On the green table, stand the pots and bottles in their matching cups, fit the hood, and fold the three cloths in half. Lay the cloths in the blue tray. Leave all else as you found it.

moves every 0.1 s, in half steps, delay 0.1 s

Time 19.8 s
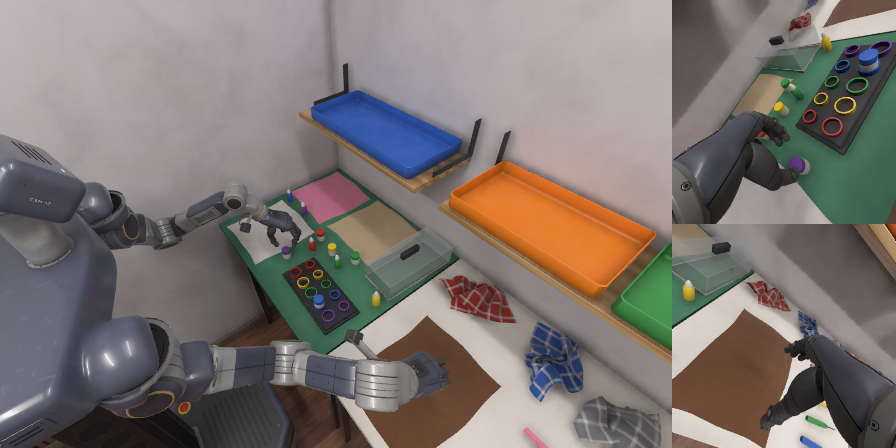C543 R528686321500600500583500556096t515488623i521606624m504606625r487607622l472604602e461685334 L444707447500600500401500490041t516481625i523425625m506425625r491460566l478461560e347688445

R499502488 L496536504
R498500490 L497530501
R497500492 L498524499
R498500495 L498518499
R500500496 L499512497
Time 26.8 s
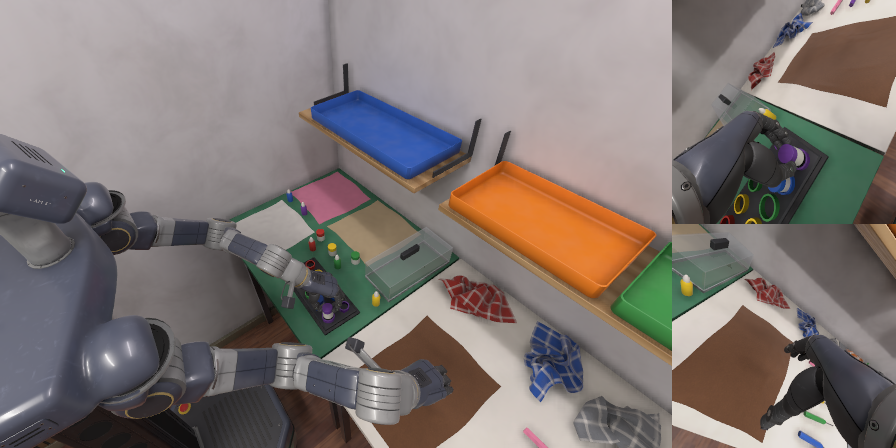C543 R528687317500600500583500556096t515488623i521606624m504606625r487607622l472604602e462685333 L480710384500600498401500490023t515472624i524434625m506434625r490457556l478458551e398680434

L497498501
Lt502490497i499505499
hold
hold
L495500502
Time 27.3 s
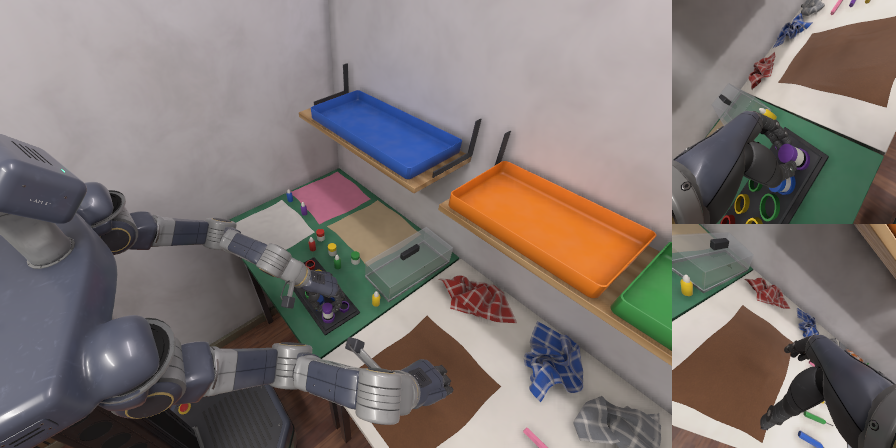C543 R528687317500600500583500556096t515488623i521606624m504606625r487607622l472604602e462685333 L480709384500600498401500490023t515472624i524434625m506434625r490457556l478458551e398680434

L495502502
L497506501
L497508501
L497508501
L497510501
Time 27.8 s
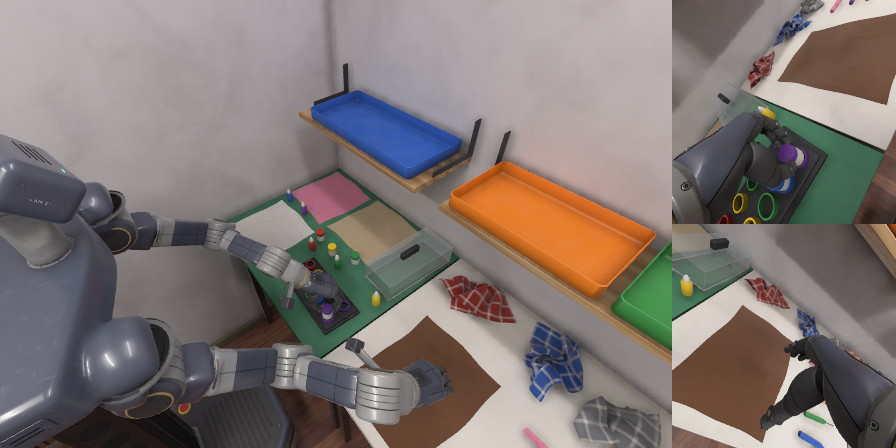C543 R528687317500600500583500556096t515488623i521606624m504606625r487607622l472604602e462685333 L480711385500600498401500490023t516472624i524434625m506434625r490457556l478458551e397681434

L498510499
L498508499
L497506501
L497504501
Lt500491498
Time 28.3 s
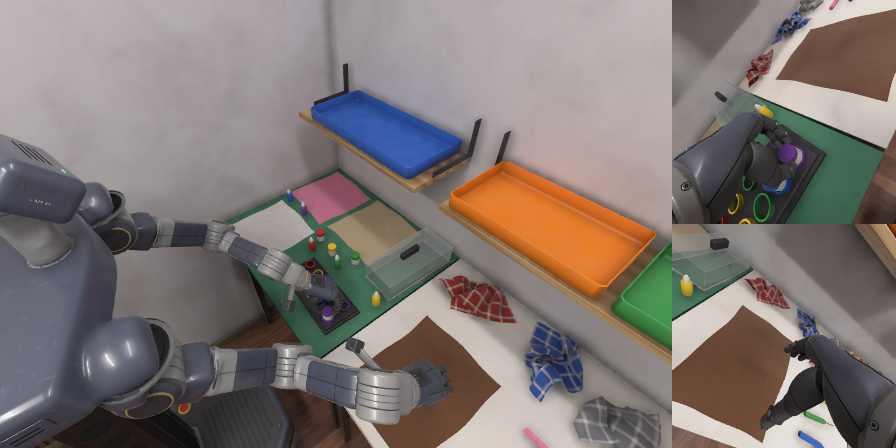C543 R528687317500600500583500556096t515488623i521606624m504606625r487607622l472604602e462685333 L480714384500600498401500490023t516472624i524434625m506434625r490457556l478458551e396682434

hold
hold
Lt500495499i500503499m500503499
Lt501500500i500499500m500500501
Lt500501500i500498500m500498500
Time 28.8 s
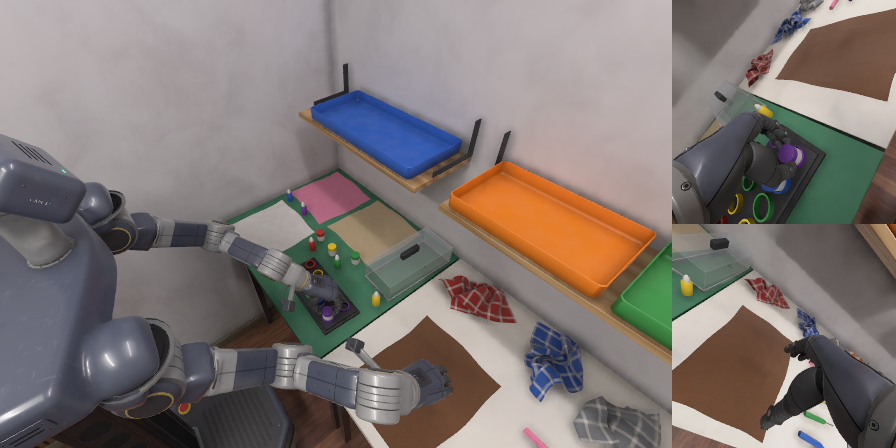C543 R528687317500600500583500556096t515488623i521606624m504606625r487607622l472604602e462685333 L480714384500600498401500490024t515473624i524434625m506434625r490457556l478458551e396682434

L497500501t500502500i500497500m500497500
Lt500503500i500496500m500496500
Lt500506500i500494500m500493500r500501502l500501502
Lt500506500r500503503l500501504
Lr500502506l500501503
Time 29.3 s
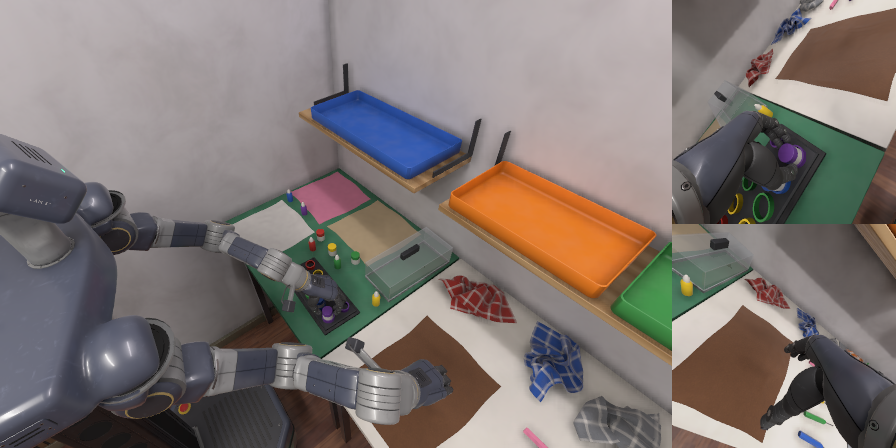C543 R528687317500600500583500556096t515488623i521606624m504606625r487607622l472604602e462685333 L480714385500600498401500490036t515478624i524427625m506427625r490458557l478459552e396683434

Lt500503500r500501504l501502503
Li500499500l501502503
Lr500500502l501501503
Lr500500502
Lr500500502l501500502
Lr500500502
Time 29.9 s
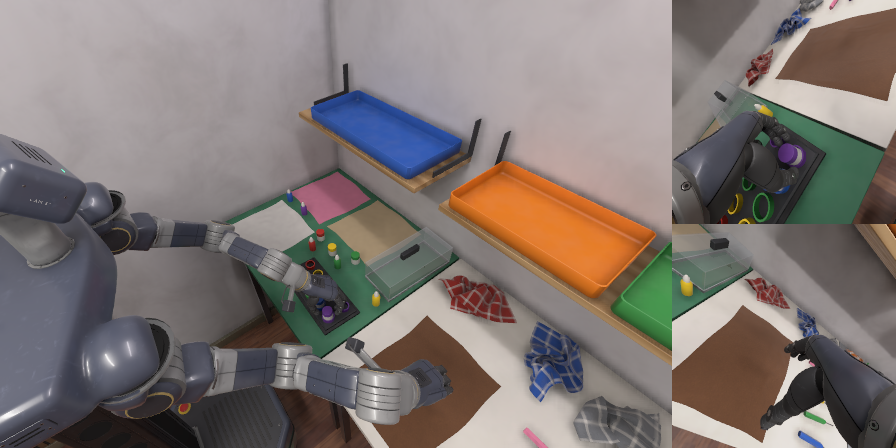C543 R528687317500600500583500556096t515488623i521606624m504606625r487607622l472604602e462685333 L480714384500600498401500490041t515481624i524425625m506425625r490460564l479461559e396683434

Lr500500502l500500501
L497494501
L497490501
L498482499
L498470499
L497460505
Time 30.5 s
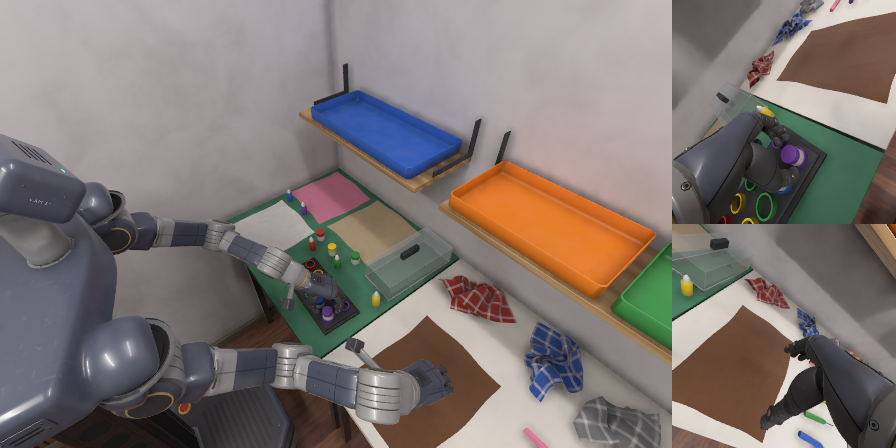C543 R528687318500600500583500556096t515488623i521606624m504606625r487607622l472604602e462685333 L480711384500600498401500490041t515481624i524425625m506425625r490460566l479461559e397682434

L496456516e511478514
L495462531
L494480548
L493494559
L491498563
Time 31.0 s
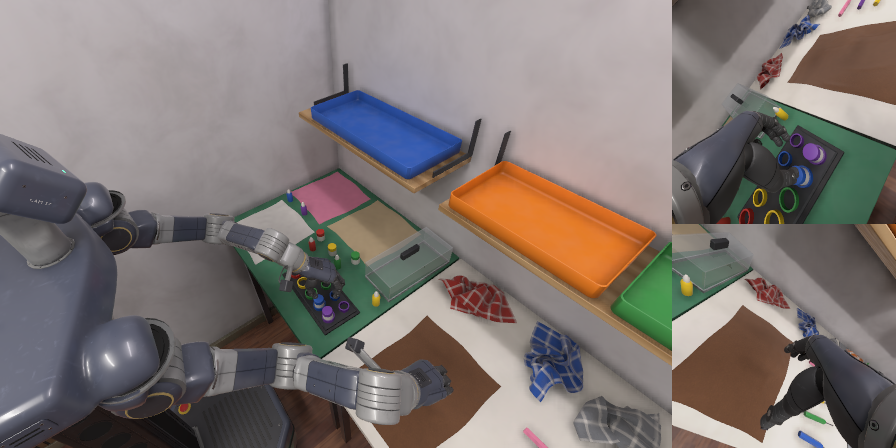C543 R528687317500600500583500556096t515488623i521606624m504606625r487607622l472604602e462685333 L479703393500600498401500490042t515481624i524425625m506425625r490460566l479461559e397678438

L491498563502500501500
L493498563e471496526
L494500562
L491500563
L491500563
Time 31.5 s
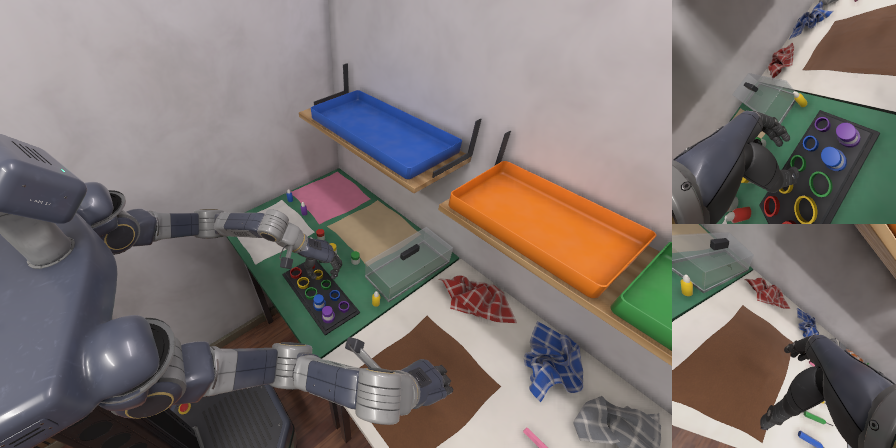C543 R528687318500600500583500556096t515488623i521606624m504606625r487607622l472604602e462685333 L478703410500600499401500490042t515481624i524425625m506425625r490460566l479461559e388679445

L494498562
L494498562
L492498561
L491498563e478492518
L494498562e479488519
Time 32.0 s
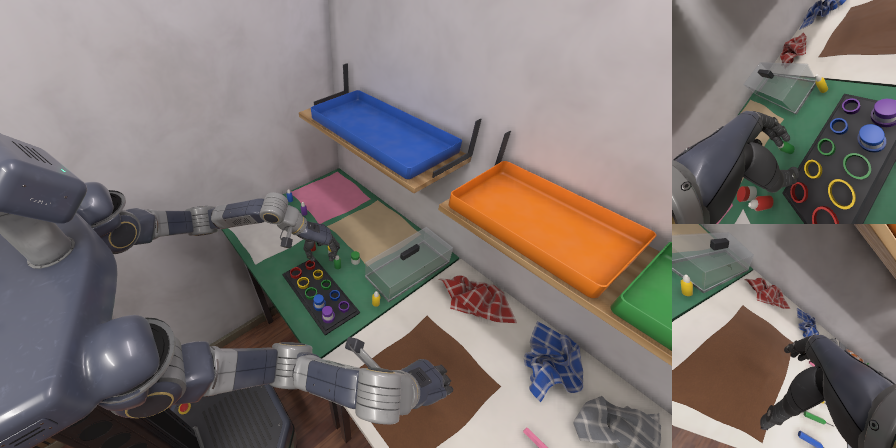C543 R528687318500600500583500556096t515488623i521606624m504606625r487607622l472604602e462685333 L476703427500600499401500490042t515481624i524425625m506425625r490460566l479461559e381679449

L494500562
L492500561
L492498561
L494498562503500499500
L494498562
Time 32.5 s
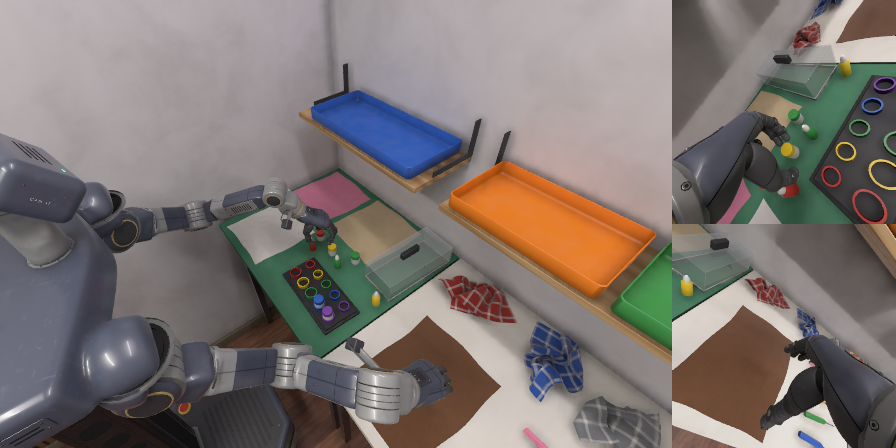C543 R528687318500600500583500556096t515488623i521606624m504606625r487607622l472604602e462685333 L475703445500600499401500490042t515481624i524425625m506425625r490460566l479461559e375677452

L492498561
L492500561
L494498562e494484513
L494504557e496484512
L493516550
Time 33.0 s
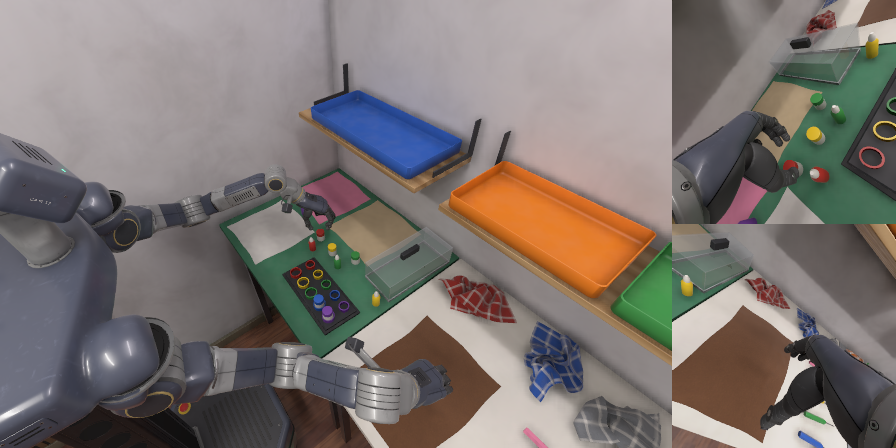C543 R528687318500600500583500556096t515488623i521606624m504606625r487607622l472604602e462685333 L473703462500600500401500490042t515481624i524425625m506425625r490460566l479461559e373674455

L495526538
L495536518
L498540504
L498538499
L499530497
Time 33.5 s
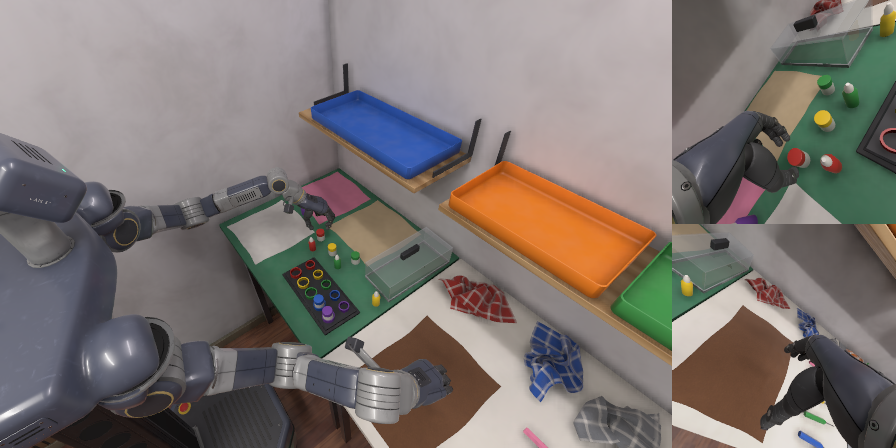C543 R528687318500600500583500556096t515488623i521606624m504606625r487607622l472604602e462685333 L472712469500600500401500490042t515481624i524425625m506425625r490460566l479461559e372676454

L499524497
L498518499
L498512499
L498506499
hold
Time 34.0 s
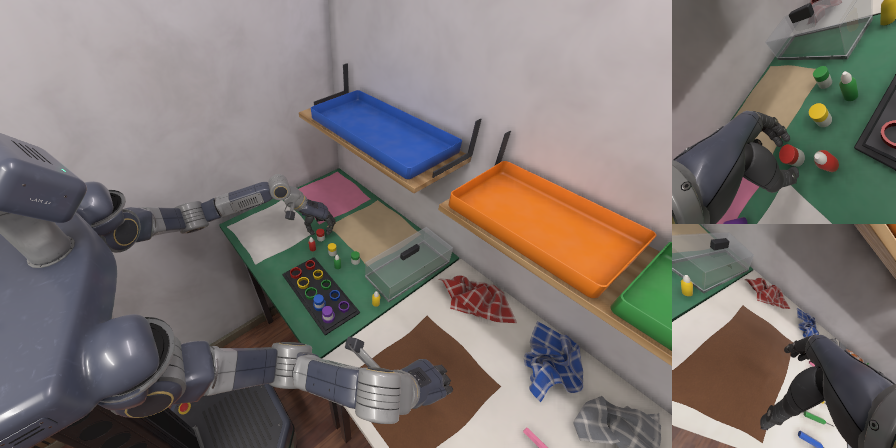C543 R528687318500600500583500556096t515488623i521606624m504606625r487607622l472604602e462685333 L473718469500600500401500490042t515481624i524425625m506425625r490460566l479461559e371678452

hold
hold
hold
L499498497
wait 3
Lt500496500i500504500m500505500
hold
Lt500496500i500504500m500505500
Lt500497500i500504500m500505500
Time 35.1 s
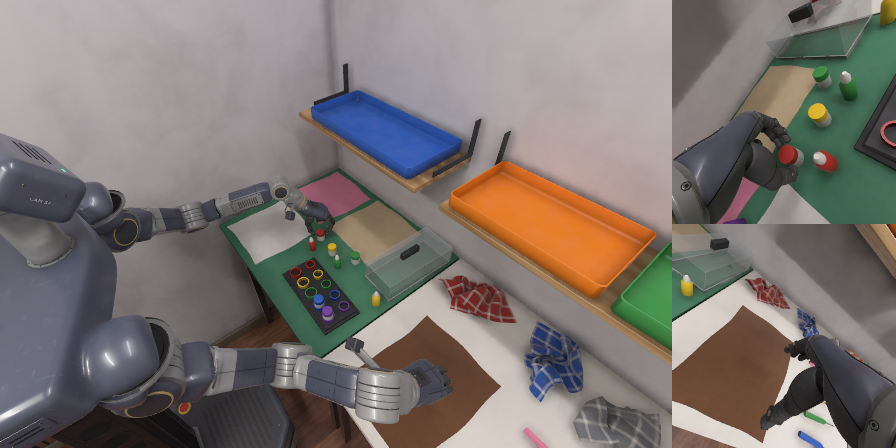C543 R528687318500600500583500556096t515488623i521606624m504606625r487607622l472604602e462685333 L473718469500600500401500490034t515478624i524428625m506429625r490460566l479461559e371678452

Lt500497500i500504500m500505500
Lt500497500i500504500m500505500
Lt500497500i500504500m500505500
Lt500499500i500504500m500501500
Lt500501500i500504500
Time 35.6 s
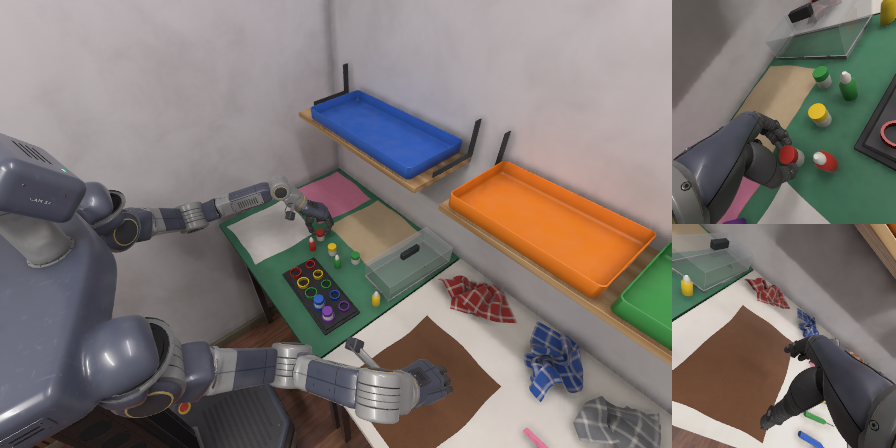C543 R528687318500600500583500556096t515488623i521606624m504606625r487607622l472604602e462685333 L473718469500600500401500490025t515475624i524434625m506436626r490460566l479461559e371678452

Lt500499500i500499500m500501499
Lt500494499i499500500m500504499
Lt501490498i499502499m500505498r500500497l501499498
Lt500491498i499504499
Li500504499r500500497l501500497
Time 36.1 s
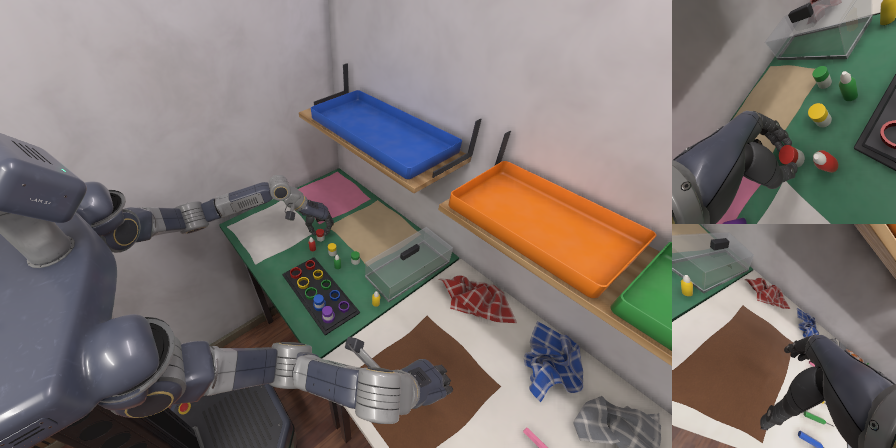C543 R528687318500600500583500556096t515488623i521606624m504606625r487607622l472604602e462685333 L473718469500600500401500490024t516474624i523435625m506436625r490460564l479461558e371678452

Lr500500497l501500497
hold
Lr500500497l500500498
L499496497t500491498m500505498r500499497l500500498
L499490497l500500498
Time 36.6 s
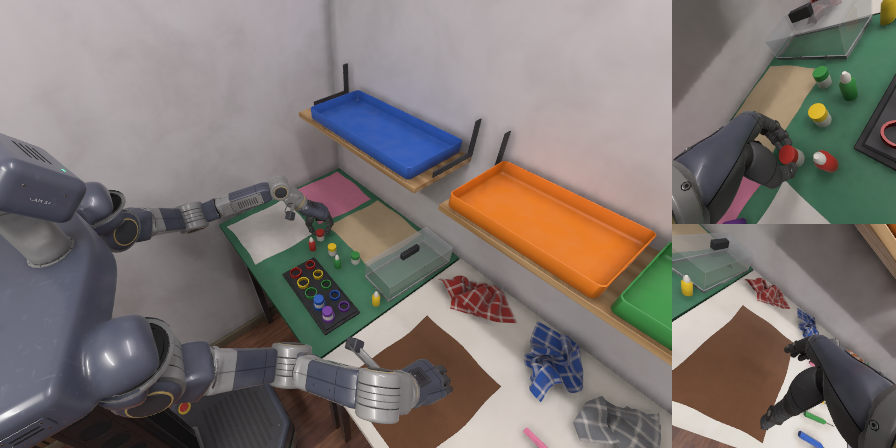C543 R528687318500600500583500556096t515488623i521606624m504606625r487607622l472604602e462685333 L473718469500600500401500490023t515474624i524435625m507436625r490460560l479461554e371678452

L498480499i499504499r500499498l500499498
L498470499
L498458499t501490498m499506498r500499499l500499499e504480515
L498448499l500499499
L496444496r499499499
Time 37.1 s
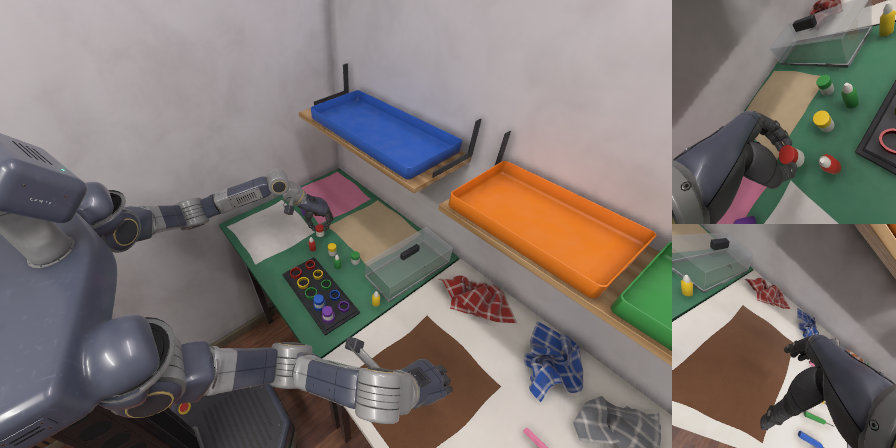C543 R528687318500600500583500556096t515488623i521606624m504606625r487607622l472604602e462685333 L473710469500600500401500490023t515474624i523436625m506436625r490459557l478460552e372676454

L493444487
L487454473i500505499r500499499l500499499
L478476455t500489498
L472494444
L472498444499500502500e483514494
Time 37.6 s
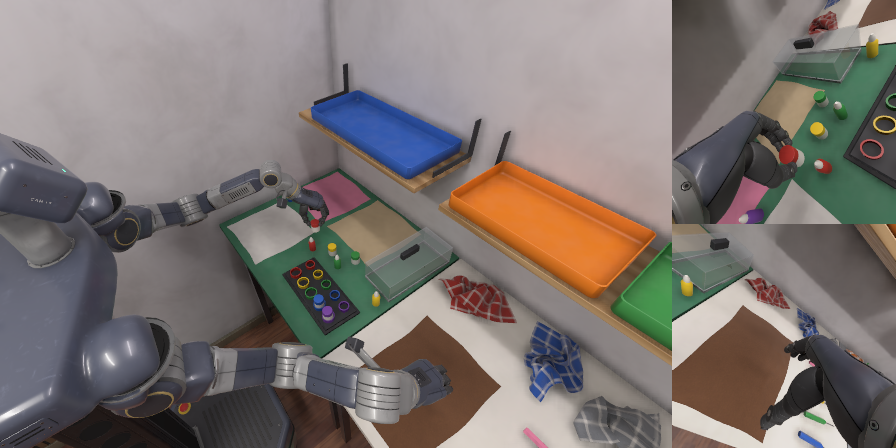C543 R528687318500600500583500556096t515488623i521606624m504606625r487607622l472604602e462685333 L469699461500600500401500490023t515474624i524436625m506437625r490458556l478458551e370674456

L472498444e485512495
L473498442e487516491
L473500442e488518489
L473500442
L473500442
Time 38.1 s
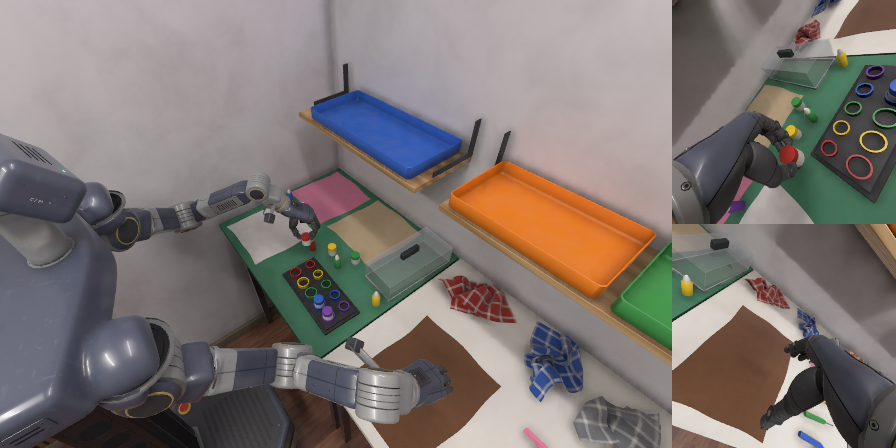C543 R528687318500600500583500556096t515488623i521606624m504606625r487607622l472604602e462685333 L462699446500600500401500489023t515474624i524436625m506437625r490457556l478458551e366679454

L472498444
L474498444497502501500
L474500444
L477506453499500502500
L483516462e492512489
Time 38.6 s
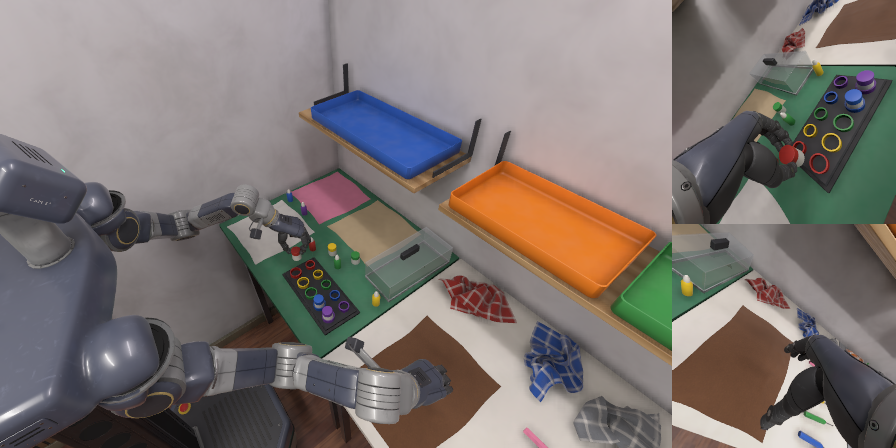C543 R528687318500600500583500556096t515488623i521606624m504606625r487607622l472604602e462685333 L455699430499600499400499490023t515474624i524436625m506437625r490457556l478458551e363684450

L488526476
R498500499 L494530490
L497528496
L498524499
L498518499
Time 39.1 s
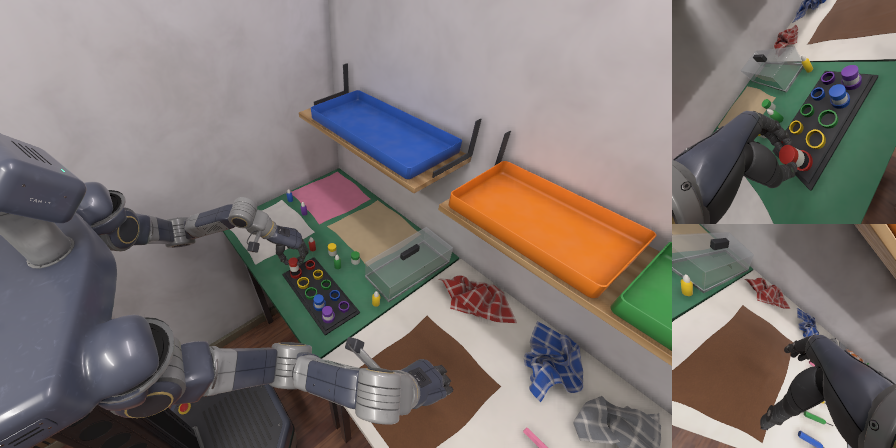C543 R528687318500600500583500556096t515488623i521606624m504606625r487607622l472604602e462685333 L453707426499600499401499490023t515474624i524436625m506437625r490457556l478458551e360688446

L499512502
L497508501
L498502499
hold
hold
hold
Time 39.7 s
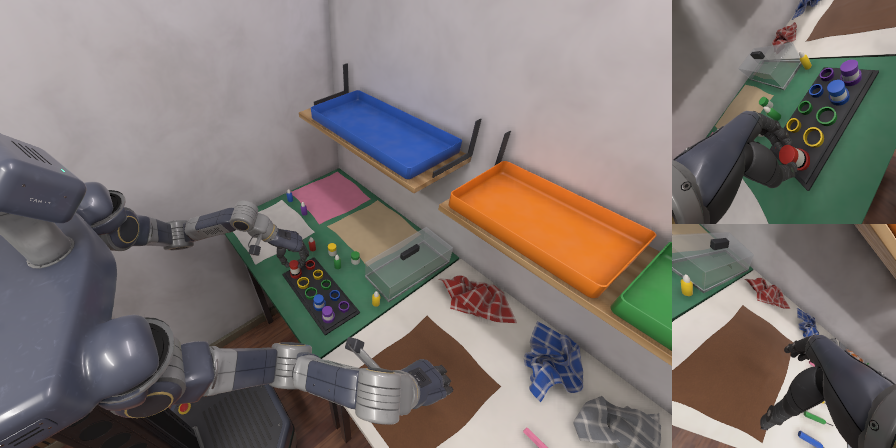C543 R528687318500600500583500556096t515488623i521606624m504606625r487607622l472604602e462685333 L453709426499600499401499490023t515474624i524436625m506437625r490457556l478458551e359689444

L498500499
L497502501
L497506501
L498508499
L498508499
L498508499
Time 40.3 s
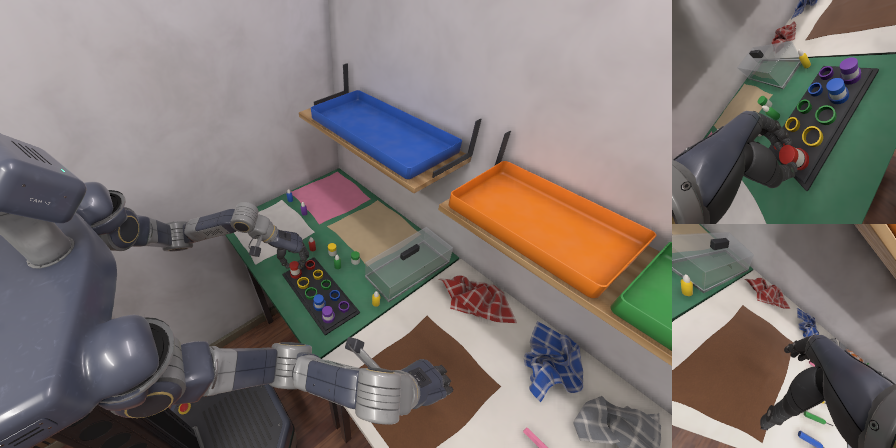C543 R528687318500600500583500556096t515488623i521606624m504606625r487607622l472604602e462685333 L453711426499600498400499490023t515474624i524436625m506437625r490457556l478458551e358690443

L498508499
L497508501
L497508501
L498506499
hold
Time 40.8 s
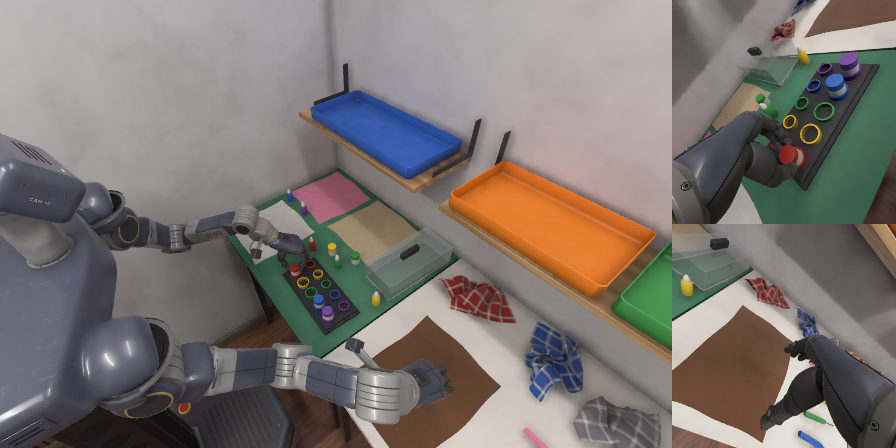C543 R528687318500600500583500556096t515488623i521606624m504606625r487607622l472604602e462685333 L453713426499600499401499490023t515474624i524436625m506437625r490457556l478458551e357691442

hold
Lt500492498i499504499m500504499
Lt500497500i500501500m500501500
Lt500501500i500499500m500499500
Lt500502500i500498500m500498500
Lt500503500i500497500m500497500
Lt500504500i500496500m500496500
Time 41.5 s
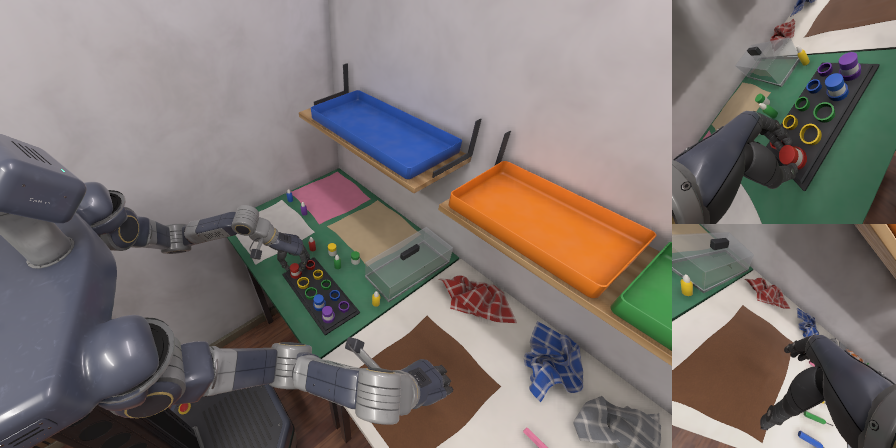C543 R528687318500600500583500556096t515488623i521606624m504606625r487607622l472604602e462685333 L453714426499600499401499490027t515476625i524434625m506435625r490457556l478458551e357691442

Lt500506500i500492500m500491500r500500503l501502504
Lt500504500r500501504l500501503
Lr500502507l501502506
Lr500501504l500501503
Lr500500504l500500503
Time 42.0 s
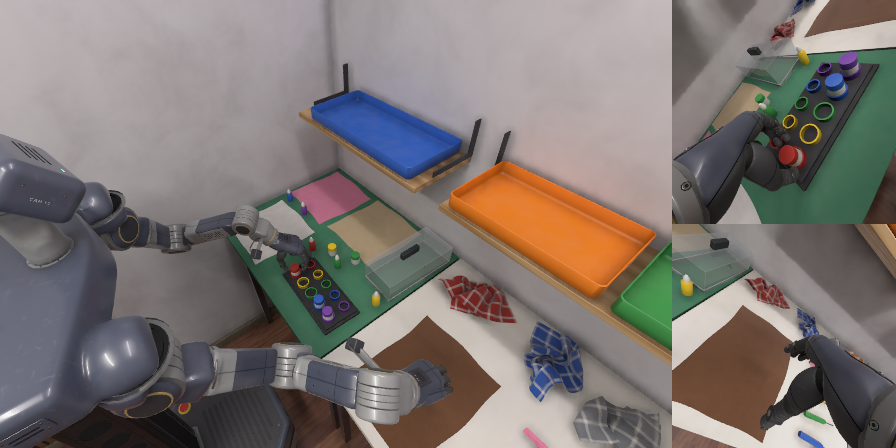C543 R528687318500600500583500556096t515488623i521606624m504606625r487607622l472604602e462685333 L453714426499600499401499490041t515482625i524426625m506425625r490459562l479460556e357691442

Lr500500502l500500502
Lr500500502
Lr500500502l500500501
Ll501500501
Lr500501501
hold
L498498499t500498500i499501500m500501500
L498494499
L498488499i500501500
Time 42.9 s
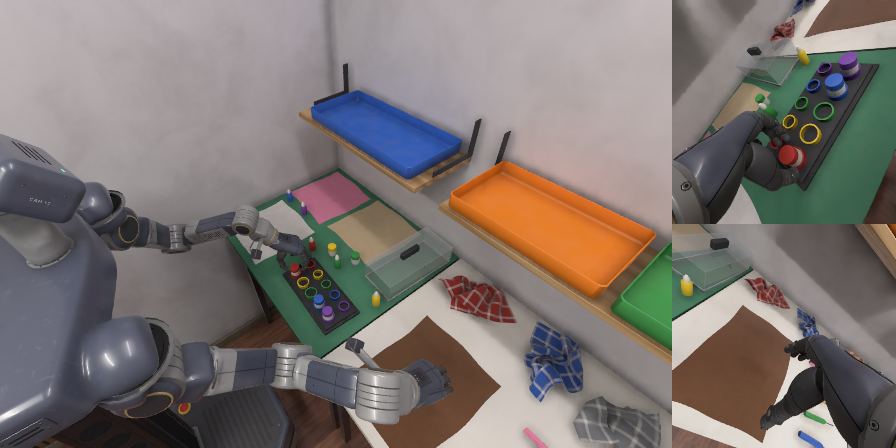C543 R528687318500600500583500556096t515488623i521606624m504606625r487607622l472604602e462685333 L453714426499600499401499490041t515481625i524426625m506425625r490460566l479461559e357691442

L498478499
L499470502e512484520
L504464511500502500500e513476527
L507464521500506500500
L512476535501510498500
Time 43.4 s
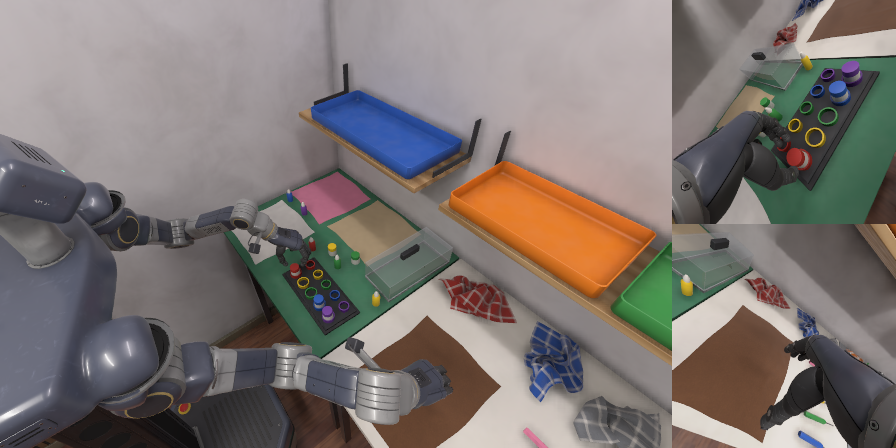C543 R528687318500600500583500556096t515488623i521606624m504606625r487607622l472604602e462685333 L454707427499600499400499491039t515480625i524427625m506426625r490460566l479461559e360688446

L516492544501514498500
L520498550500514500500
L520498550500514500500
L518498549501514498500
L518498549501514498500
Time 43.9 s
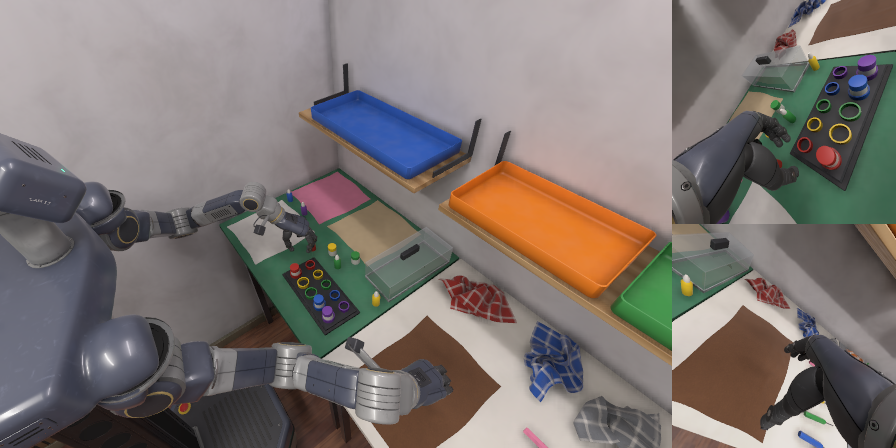C543 R528687318500600500583500556096t515488623i521606624m504606625r487607622l472604602e462685333 L459704439499600499400499503039t515480625i524427625m506426625r490460566l479461559e362682451

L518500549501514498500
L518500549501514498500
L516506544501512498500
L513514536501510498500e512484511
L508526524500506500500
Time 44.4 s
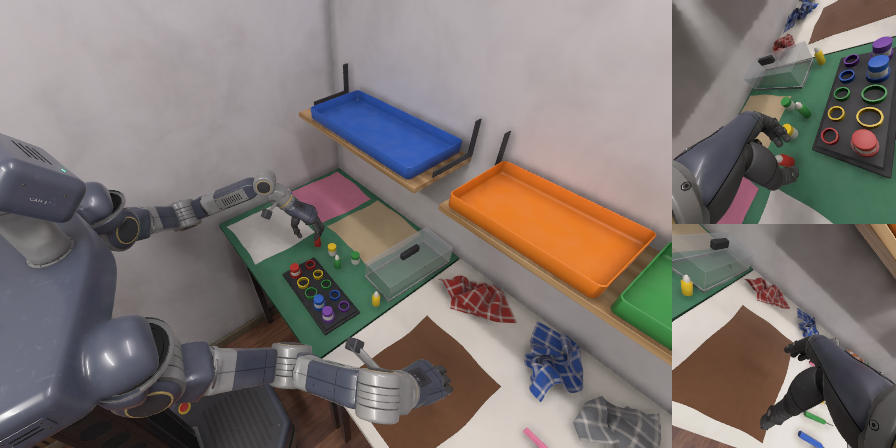C543 R528687318500600500583500556096t515488623i521606624m504606625r487607622l472604602e462685333 L464705453500600500401500516039t515480625i524427625m506426625r490460566l479461559e365677455

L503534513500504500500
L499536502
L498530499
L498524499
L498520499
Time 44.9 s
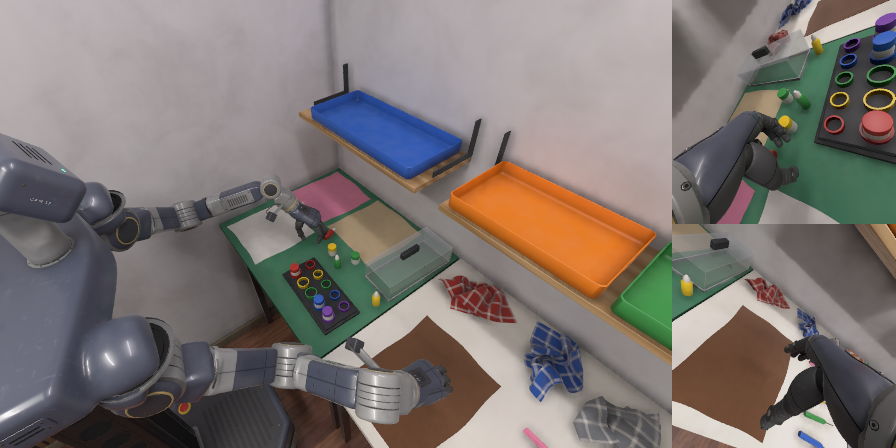C543 R528687318500600500583500556096t515488623i521606624m504606625r487607622l472604602e462685333 L465713456500600500402500520039t515480625i524427625m506426625r490460566l479461559e366678454

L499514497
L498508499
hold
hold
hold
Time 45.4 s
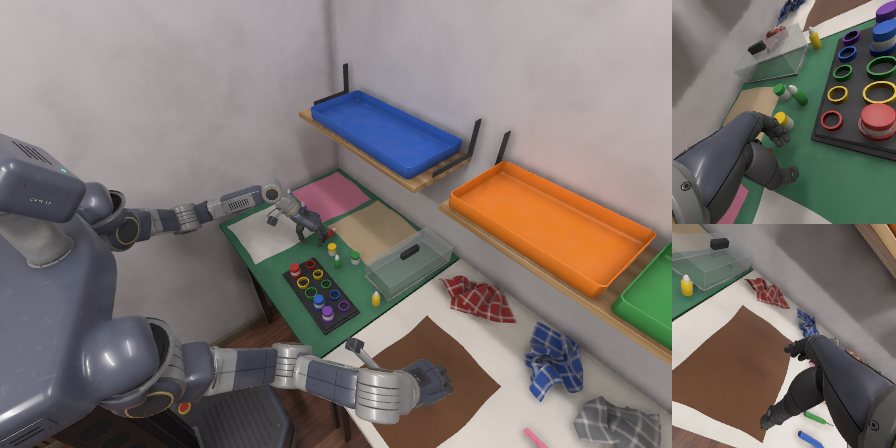C543 R528687318500600500583500556096t515488623i521606624m504606625r487607622l472604602e462685333 L465717456500600500402500520039t515480625i524427625m506426625r490460566l479461559e365680453

L498494499t500503500i500496500m500497500
L499488497
L498480499
L498474499
L498464499
L499458497
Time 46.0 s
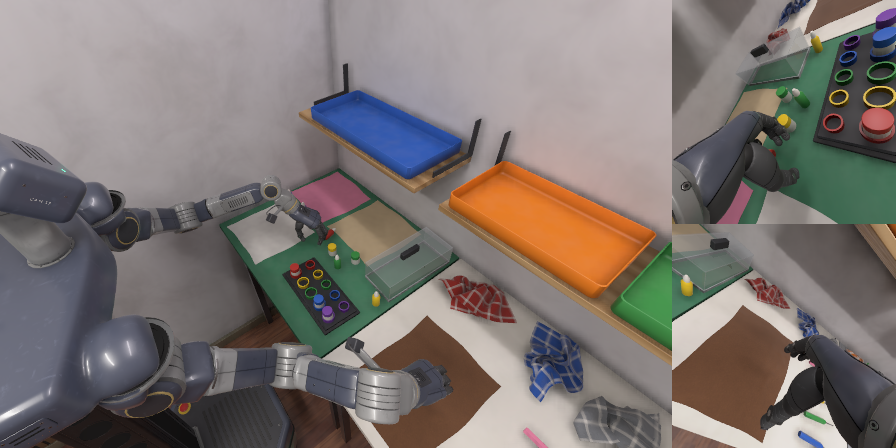C543 R528687318500600500583500556096t515488623i521606624m504606625r487607622l472604602e462685333 L465713456500600500402500520045t515483625i524423625m506423625r490460566l479461559e366679453

L498452499
L497448501500498500500e507474517
L495456513500494500500e501476516
L491470527500490500500
L490484538500486500500
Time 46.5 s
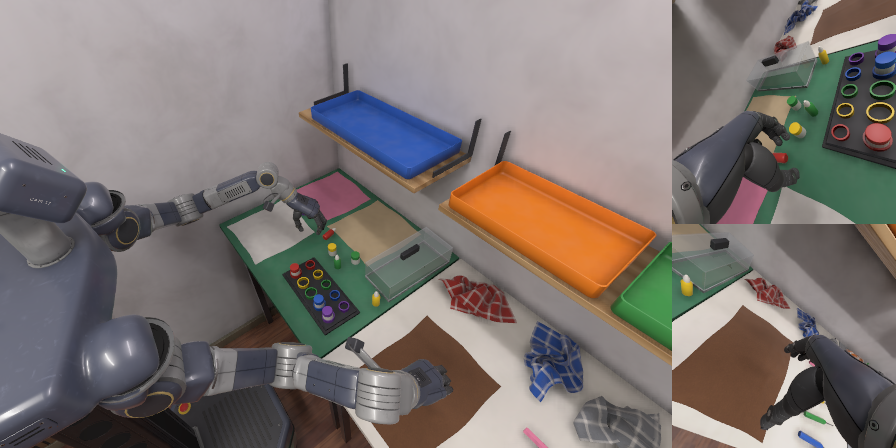C543 R528687318500600500583500556096t515488623i521606624m504606625r487607622l472604602e462685333 L465701458500600500402500518045t515483625i524423625m506423625r490460566l479461559e367673457

L489494544500484500500
L489500544500484500500
L489500544500484500500
L489498544500484500500
L487498543503484499500
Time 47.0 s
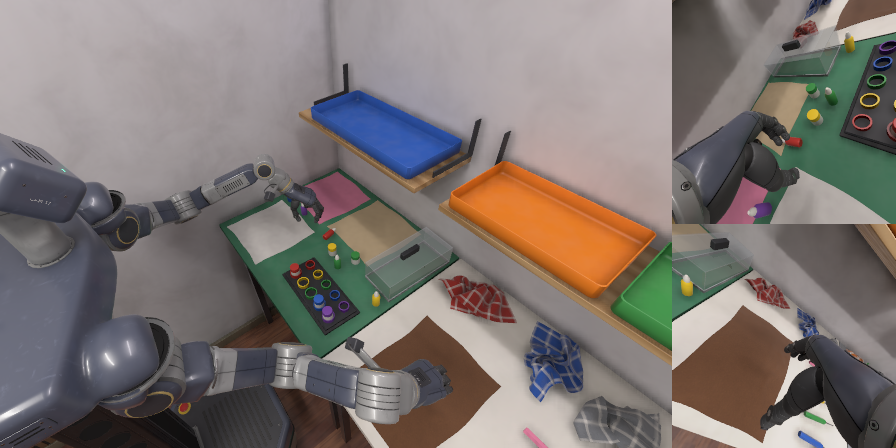C543 R528687318500600500583500556096t515488623i521606624m504606625r487607622l472604602e462685333 L463699469500600499400500503045t515483625i524423625m506423625r490460566l479461559e365672458

L487498543503484499500
L489500544500484500500e495490506
L489498544500484500500
L489498544500484500500
L488498541500484500500
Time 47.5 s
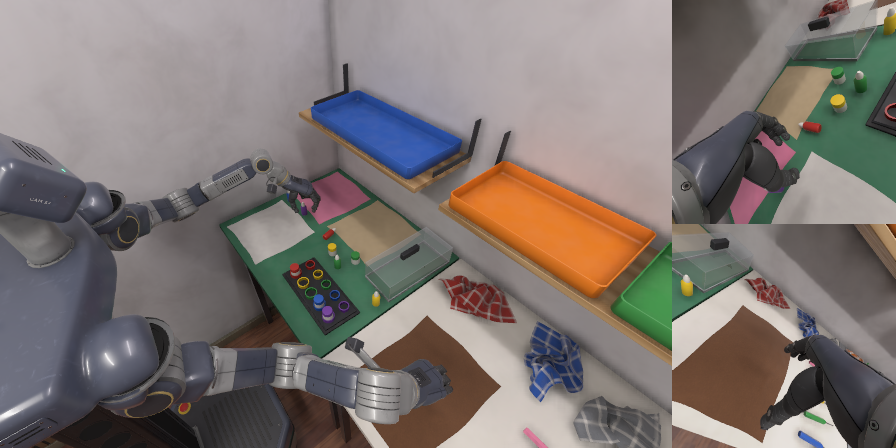C543 R528687318500600500583500556096t515488623i521606624m504606625r487607622l472604602e462685333 L460699482500600500401500488045t515483625i524423625m506423625r490460566l479461559e363670459

L488500541500484500500
L489500544500484500500
L490498542502484501500
L490496538503484499500
L490498533501486498500
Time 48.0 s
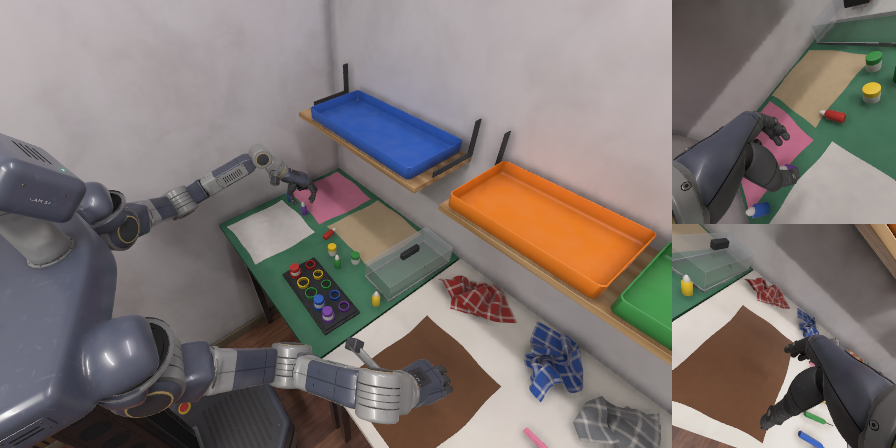C543 R528687318500600500583500556096t515488623i521606624m504606625r487607622l472604602e462685333 L457699494500600500404499473045t515483625i524423625m506423625r490460566l479461559e363669460

L492500529500488500500
L494502526500490500500
L494504521500492500500e502490505
L493506519502492501500
L495508513
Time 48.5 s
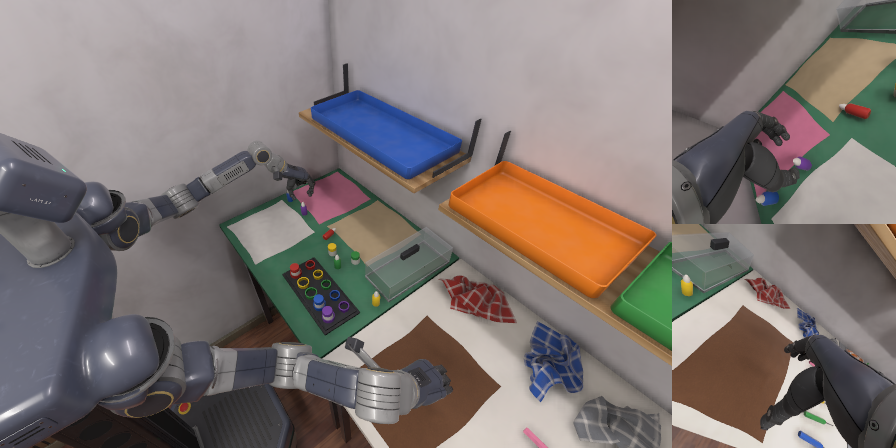C543 R528687318500600500583500556096t515488623i521606624m504606625r487607622l472604602e462685333 L456700502500600499407500462045t515483625i524423625m506423625r490460566l479461559e363667461

L497510505500498500500
L499508502
L498506499
hold
hold
